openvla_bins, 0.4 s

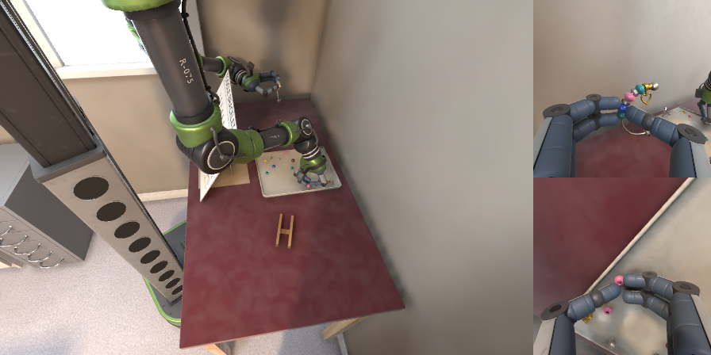R 158 26 921, 0 65 76, -84 -41 35, 2, tips 0 -10 129, 12 10 131, -12 7 130. L 51 -370 987, 97 18 -18, -24 85 -46, 5, tips 0 12 128, 12 -11 130, -12 -10 130. Base. Camera 732, 2 -64 -77

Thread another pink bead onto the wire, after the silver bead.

129 130 129 128 128 128 12 128 124 129 128 131 129 128 131 128 128 128 128 128 128 128 0 128 128 128 128 128 128 128 128 128 128 128 128
